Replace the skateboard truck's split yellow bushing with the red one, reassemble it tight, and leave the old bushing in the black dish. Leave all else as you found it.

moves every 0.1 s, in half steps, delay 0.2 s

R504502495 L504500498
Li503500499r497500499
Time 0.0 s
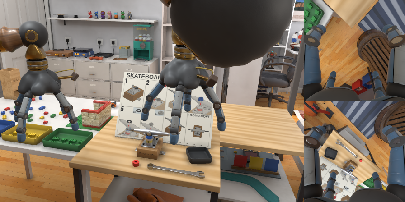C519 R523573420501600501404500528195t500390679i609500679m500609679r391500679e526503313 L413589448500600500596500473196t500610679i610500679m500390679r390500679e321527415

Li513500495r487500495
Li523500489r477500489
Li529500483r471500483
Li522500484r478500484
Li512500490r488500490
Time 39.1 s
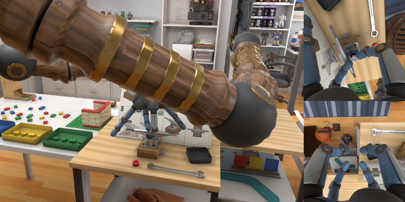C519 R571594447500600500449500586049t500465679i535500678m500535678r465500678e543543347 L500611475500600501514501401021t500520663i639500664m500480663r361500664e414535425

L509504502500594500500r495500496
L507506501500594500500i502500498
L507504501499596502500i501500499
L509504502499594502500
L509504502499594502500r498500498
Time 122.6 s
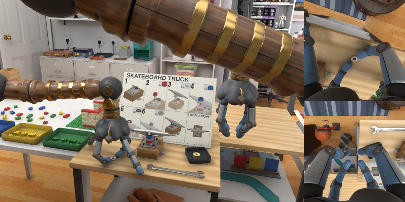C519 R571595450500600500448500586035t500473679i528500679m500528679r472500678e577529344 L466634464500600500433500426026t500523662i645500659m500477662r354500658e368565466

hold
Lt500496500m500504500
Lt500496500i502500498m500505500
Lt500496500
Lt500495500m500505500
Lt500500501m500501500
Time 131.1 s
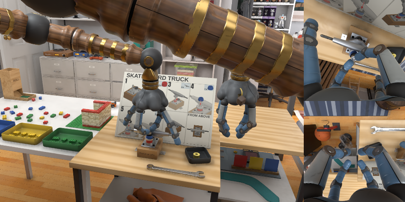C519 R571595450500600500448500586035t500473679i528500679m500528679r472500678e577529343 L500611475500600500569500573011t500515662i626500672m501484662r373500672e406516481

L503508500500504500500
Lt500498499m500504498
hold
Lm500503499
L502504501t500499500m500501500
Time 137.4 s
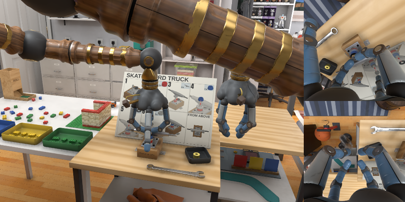C519 R571595450500600500448500586035t500473679i528500679m500528679r472500678e577529343 L500611475500600500401500514011t500515663i627500672m500485663r373500671e403530478

L504504498502594501500
L504504498500594500500
L504504498499594502500e460472529
L504504498500594500500i499500500m499503499r501500501e460462532
L504504498500596500500
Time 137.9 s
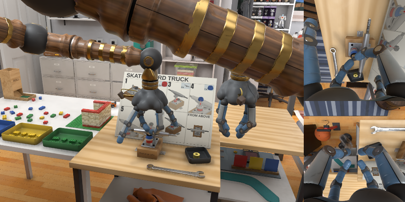C519 R571595450500600500448500586035t500473679i528500679m500528679r472500678e577529343 L500611475500600500451500587011t500515663i627500672m500485663r373500671e404525479

L504504498500596500500
L503504500500594500500e457482526
L503506500500594500500
L503506500502594501500
L503506500502592501500e458482525
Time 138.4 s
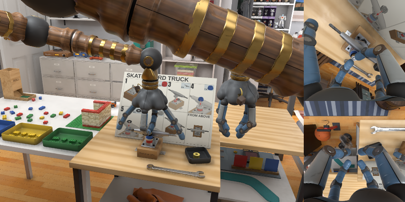C519 R571595450500600500448500586035t500473679i528500679m500528679r472500678e577529343 L500611475500600500539500592011t500515663i626500672m501485663r374500672e405518481

L503506500500562500500
L503506500500524500500
hold
hold
Lt500498499m499502499
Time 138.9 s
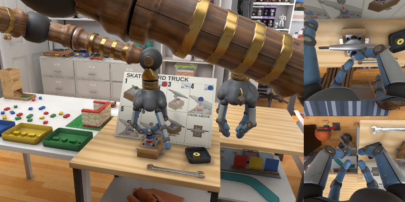C519 R571595450500600500448500586035t500473679i528500679m500528679r472500678e577529343 L500611475500600500587500549011t500515663i626500672m501485663r374500672e406515481

Lt500499500m500501500
L503504500500500500500t500501500m500499500
L503504500500494500500t500502500m500498500
L503506500500460500500t500503500m500497500e446518520
L503504500500424500500t500503500m500496500
L503502500500408500500t500504500m500496500
L503502500500404500500i502500499r498500499
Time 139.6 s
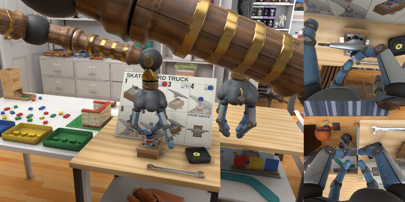C519 R571595450500600500448500586035t500473679i528500679m500528679r472500678e577529343 L500612475500600500575500566015t500517663i626500672m501483663r374500672e406517481

L503502500502404501500i511500493r489500493e450512518
L503502500502406501500i514500491r486500490
L506502500500406500500i514500490r488500491e450514518
L503504500500404500500i509500493r491500492
L503502500500406500500i506500495r494500495
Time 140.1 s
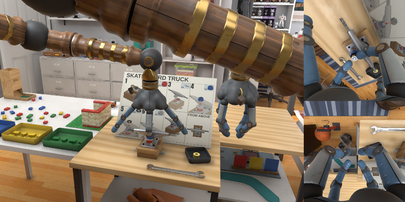C519 R571595450500600500448500586035t500473679i528500679m500528679r472500678e577529343 L500611475500600500493500600022t500521663i638500664m501479663r363500665e405523480

L504502498500406500500r496500496e450518515
L503502500500406500500i502500498
L503504500500406500500m499500500r499500499
L504504498500406500500e451522514
L503502500502406501500i503500497
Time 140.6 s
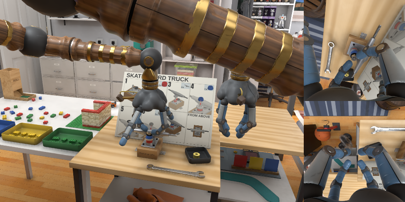C519 R571595450500600500448500586035t500473679i528500679m500528679r472500678e577529343 L500611475500600500417501555022t500521663i645500659m501479663r355500658e403528478

L501504498500406500500
L504504498500404500500e453528510
L503502500500404500500
L503502500500406500500
L503502500500406500500e452528507
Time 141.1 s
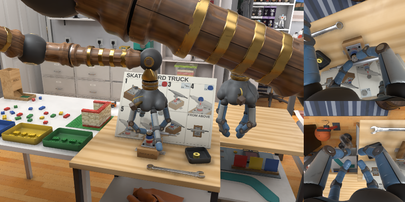C519 R571595450500600500448500586035t500473679i528500679m500528679r472500678e577529343 L500611475500600500406500467022t500521663i644500660m500479663r354500658e403534476

L504502498500406500500
L503504500502404501500
L503504500500402500500e456536502
L503502500500402500500
L503502500500402500500e456536499
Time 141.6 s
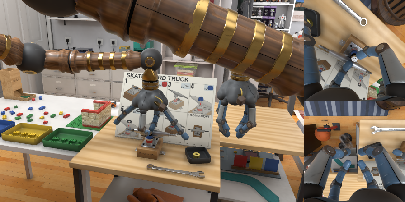C519 R571595450500600500448500586035t500473679i528500679m500528679r472500678e577529343 L500611475500600500469500405022t500521663i644500660m500479663r354500658e402541472

L503504500500400500500
L503504500502400501500e458538493
L503504497502402501500
L504502498502404501500e460538492
L503504500500432500500
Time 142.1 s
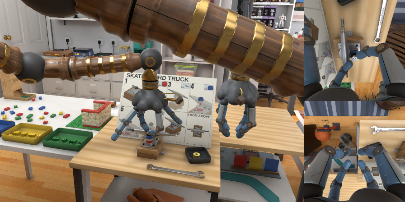C519 R571595450500600500448500586035t500473679i528500679m500528679r472500678e577529343 L500611476500600500560500420022t500521663i644500660m500479663r354500658e403548467

L503502500503472500500
hold
L503502500500502500500
hold
Lt500499500i502500498m500501500
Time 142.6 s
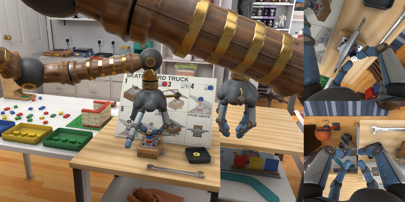C519 R571595450500600500448500586035t500473679i528500679m500528679r472500678e577529343 L500611475500600500587500451022t500521663i644500660m500479663r354500658e403552464

Lt500495500m500505500
hold
Lt500495500i503500497m500505500
Lt500495500m500505500
Lt500499500m500501500
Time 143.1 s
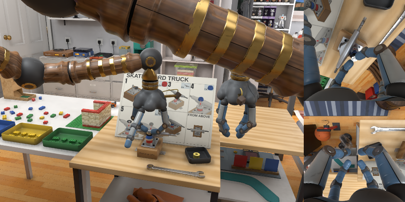C519 R571595450500600500448500586035t500473679i528500679m500528679r472500678e577529343 L500611476500600500587500450013t500516663i642500661m500483663r354500658e403552464

Lt500498498i502500498m500504497r502500502
Lt500498497i499500501m500505495r506500505
Lt500497498i497500503m500506496r508500506
L503504497500530500500i496500503r508500506
L501504498500572500500i496500503m500505498r508500506e454494529
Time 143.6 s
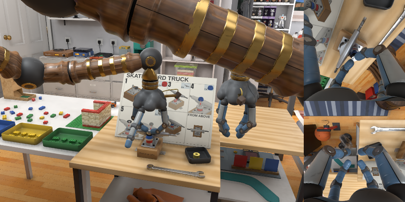C519 R571595450500600500448500586035t500473679i528500679m500528679r472500678e577529343 L500611476500600500587500450011t500515663i640500663m500485663r358500661e403552464

L501506498500594503500i497500502m500505497
L503506500500598503500i496500503r506500504e453480536
L503506500500600500500i496500503r507500504
L503506500498600499500i496500503r506500504e450484537
L503506500499600502500
